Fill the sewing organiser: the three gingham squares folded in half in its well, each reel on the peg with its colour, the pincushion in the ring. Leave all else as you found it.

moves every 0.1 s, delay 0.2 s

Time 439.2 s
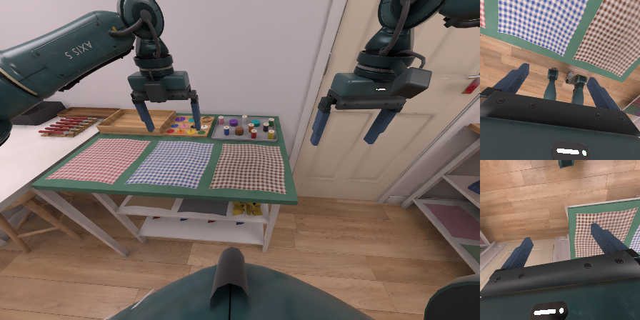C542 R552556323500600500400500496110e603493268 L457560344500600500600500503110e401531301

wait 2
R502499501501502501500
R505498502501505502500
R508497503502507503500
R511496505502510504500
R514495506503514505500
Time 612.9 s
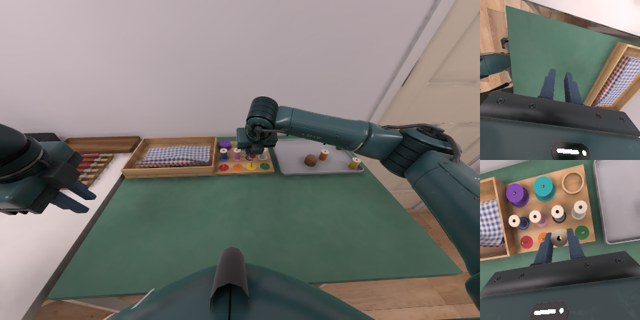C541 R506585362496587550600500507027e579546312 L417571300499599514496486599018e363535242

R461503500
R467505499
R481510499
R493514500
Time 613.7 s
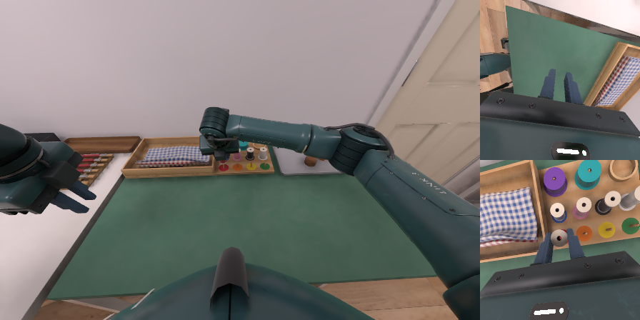C541 R482591361496587550600500508027e556548315 L417572300500599514496486599018e363535242

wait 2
R500501500
R501503500
R501504500
R500504500
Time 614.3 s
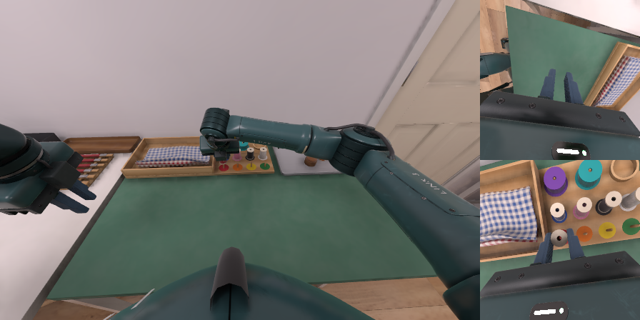C541 R482591361496587550600500508027e557548315 L417572300500599514496486599018e363535242

R500505500
R500505500
R501505500
R500505500
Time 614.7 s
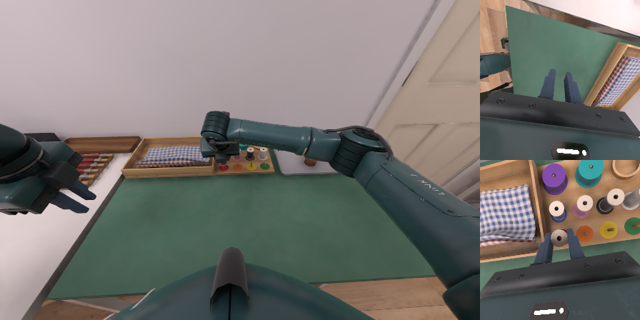C541 R482593361496587550600500508027e557549315 L417572300500599514496486599018e363535242

R500505500
R500505500
R500505500
R500504500
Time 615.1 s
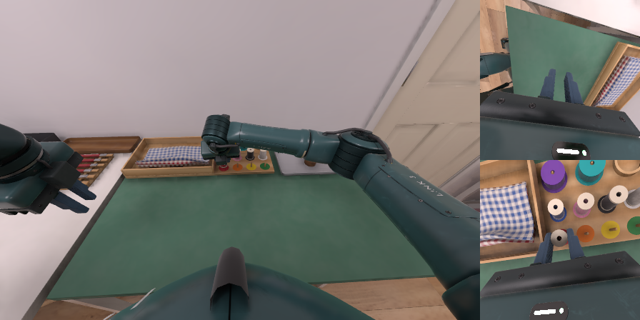C541 R483595361496587550600500508027e557550315 L417572300500599514496486599018e363535242

R500504500
R500503500
R500502500
hold
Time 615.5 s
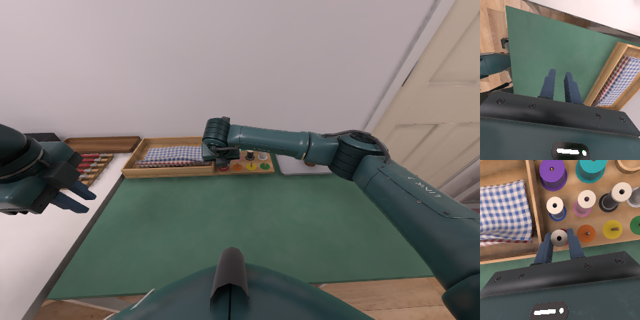C541 R483597361496587550600500508027e557551315 L417572300500599514496485599018e363535242

hold
hold
R500500500500500500507
hold
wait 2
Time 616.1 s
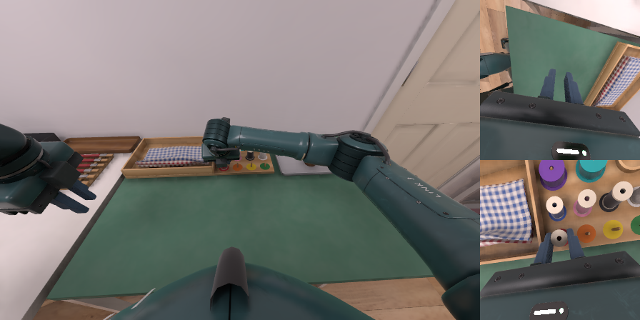C541 R483597361496587550600500508027e557551315 L417572300500599514496486599018e363535242

hold
hold
R500494500
R500486500
R502479500
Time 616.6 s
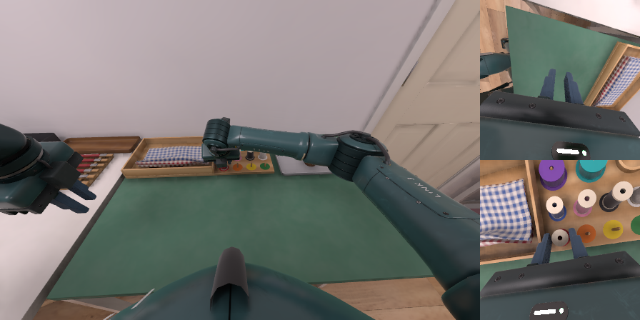C541 R483597361496587550600500508034e557551315 L417572300500599514496486599018e363535242

R506476500
R518482502
R530492504
R536498505500501500500
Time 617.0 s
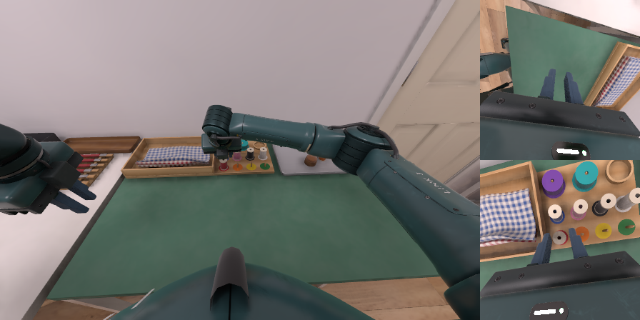C541 R485588361496587550600500508034e558547315 L417572300500599514496485599018e363535242

R536500504e534497494
R536500504
R537499505
R537500505
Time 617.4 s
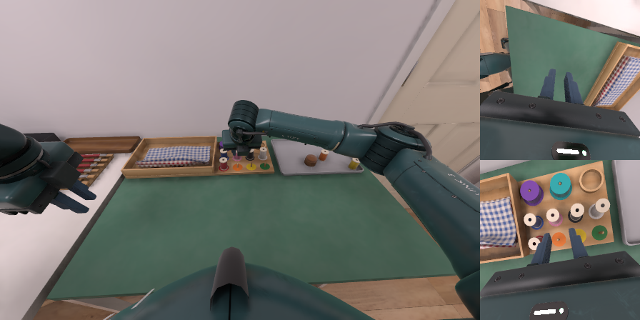C541 R500587363496586550600500507034e571546314 L417572300500599515496485599018e363535242

R536500505
R536500505
R536501504499501500500
R537501504
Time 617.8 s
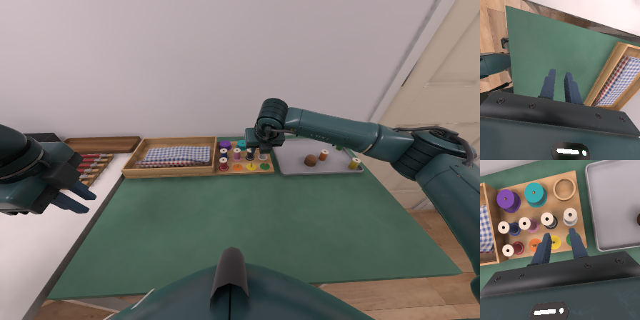C541 R517587365496586550600500507034e586546309 L417572300500599514496485599018e363535242

R536500504
R536500505
R536500505
R537500505
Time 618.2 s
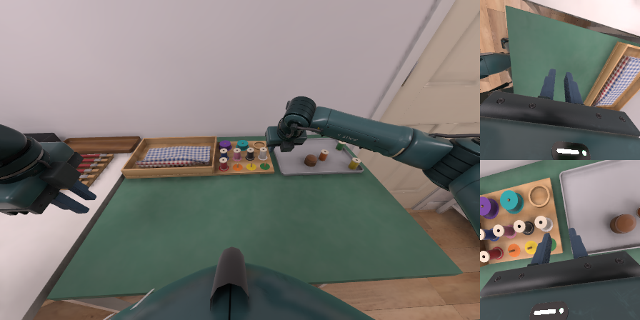C541 R533587367497587550600500506034e597546303 L417572300500599514496485599018e363535242

R536501505
R536502507500501500500
R536503508
R536504508e515495485
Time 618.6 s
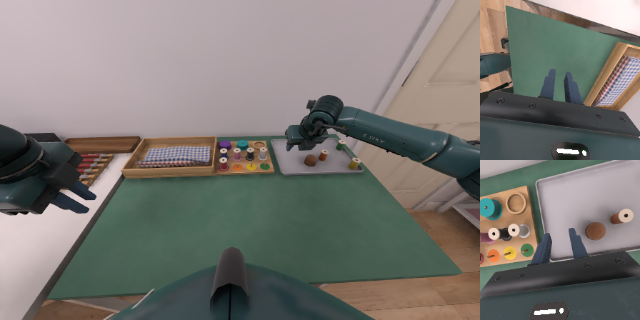C541 R549587370497587550600500506034e607546295 L417572300500599515496485599018e363535242

R535504507e513496486
R536503507500501500500
R535504507
R532503507
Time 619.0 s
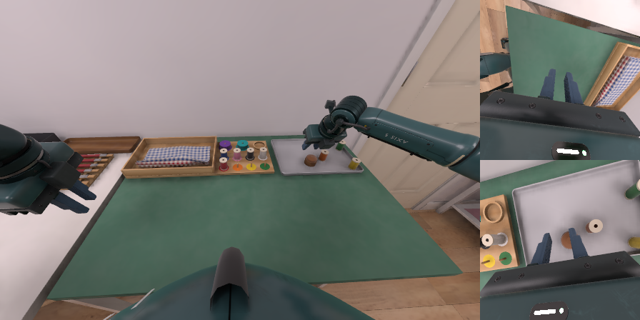C541 R565589373497587550600500506034e613545289 L417572300500599515496485599018e363535242

R530503507500501500500
R523502505
R516501503
R508501501
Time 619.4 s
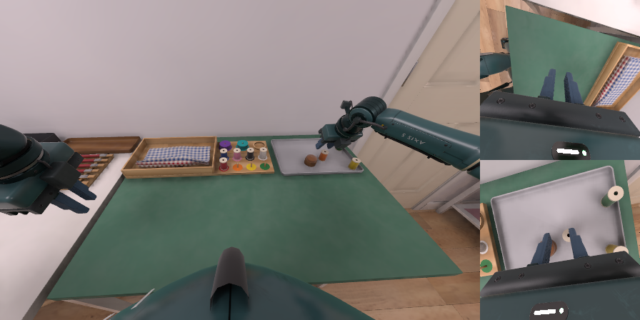C541 R579590376498587550600500504034e617545284 L417572300500599515496485599018e363535242

hold
R500500500
hold
R499500500500500500506
R499503500
R499507500
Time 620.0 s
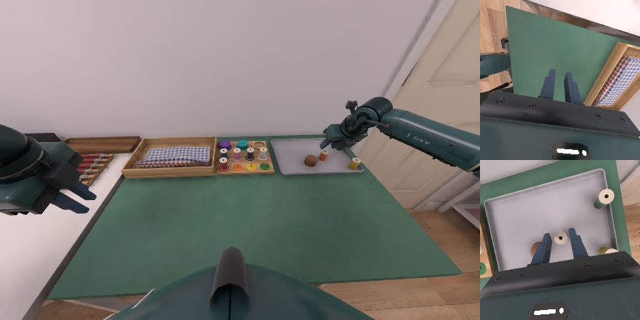C541 R582590376498587550600500504034e618545283 L417572300500599514496486599018e363535242

R500511500
R500514500
R500515500
R500515500
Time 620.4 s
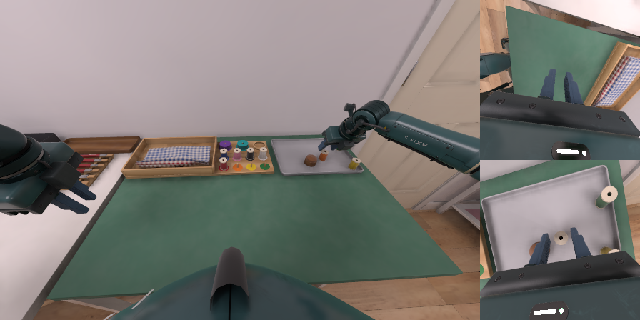C541 R582593376498587550600500504040e618546283 L417572300500599514496486599018e363535242

R499512500
R499508500
R500504500
hold
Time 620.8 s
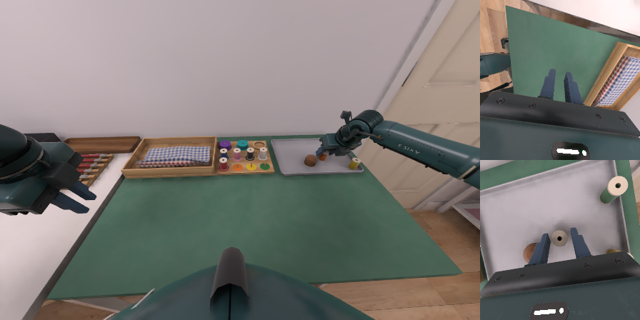C541 R582599376498587550600500504040e617548283 L417572300500599514496486599018e363535242

hold
R500499500500500500497
hold
R500500500500500500497
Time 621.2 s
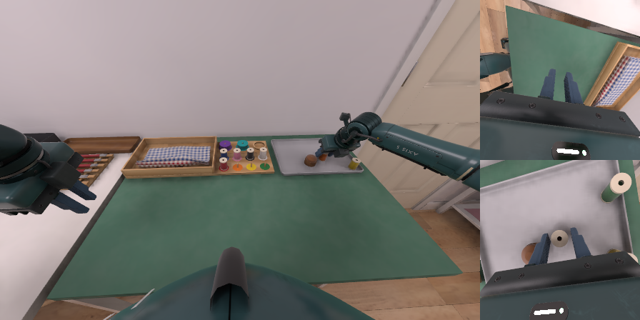C541 R582601376498587550600500504040e617549283 L417572300500599514496485599018e363535242

hold
R500500500500500500497
hold
R500500500500500500497
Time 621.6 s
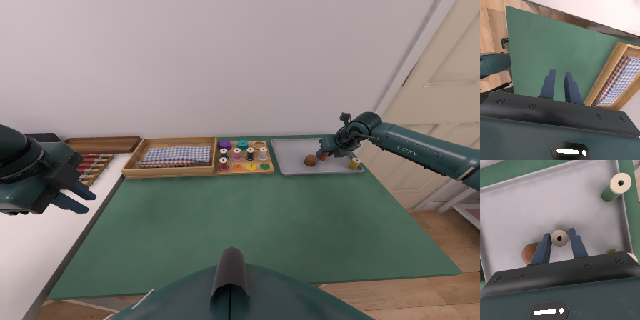C541 R582600376498587550600500504031e617549283 L417572300500599514496486599018e363535242

hold
R500500500500500500497
hold
hold
R500500500500500500497
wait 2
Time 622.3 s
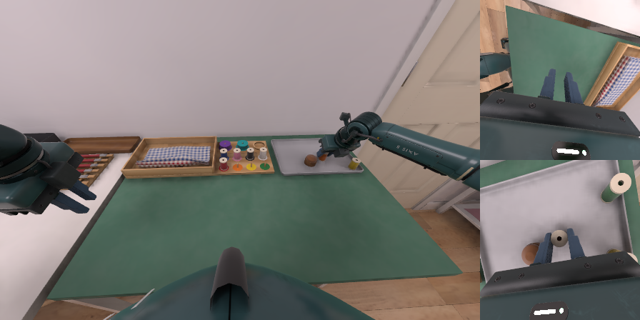C541 R582600376498587550600500504027e617549283 L417572300500599514496486599018e363535242

R500493500
R500484500
R500475500
R498470500
R489471498
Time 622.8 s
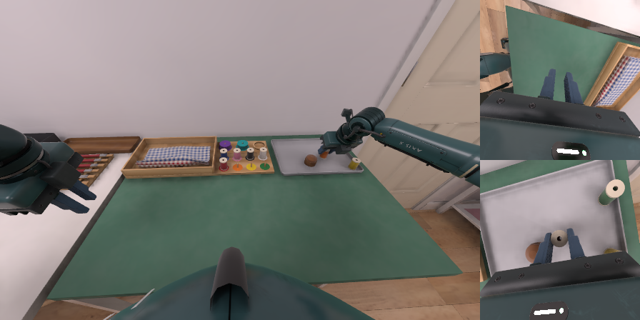C541 R582596376498587550600500504027e617548283 L417572300500599514496486599018e363535242

R479476497e496490507
R469487495500499500500
R461496493
R459501493
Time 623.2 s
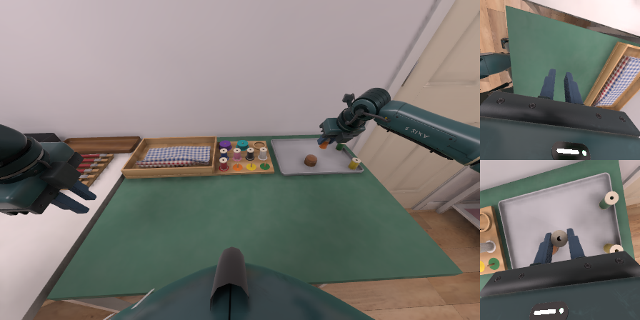C541 R575584375498587550600500504027e617544285 L417572300500599514496486599018e363535242

R458501493500499500500
R458501493
R458501493
R458500493500499500500
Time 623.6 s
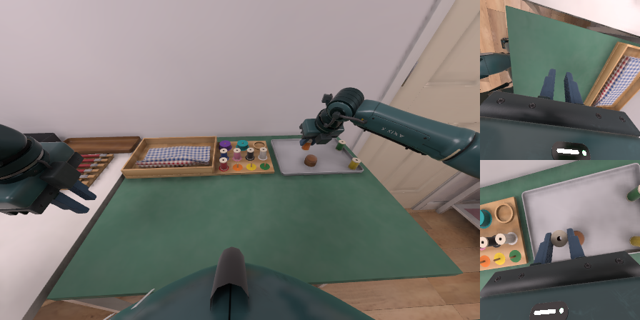C541 R557584372497587550600500506027e611544291 L417572300499599514496486599018e363535242

R458500493
R459500493500499500500e479498517
R459501493
R459500493
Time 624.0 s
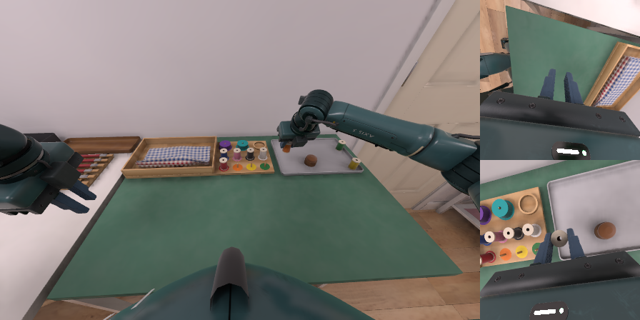C541 R538584369496587550600500507027e603545299 L417572300499599514496486599018e363535242

R459500493500499500500
R459500493
R458500493
R458501493501499500500
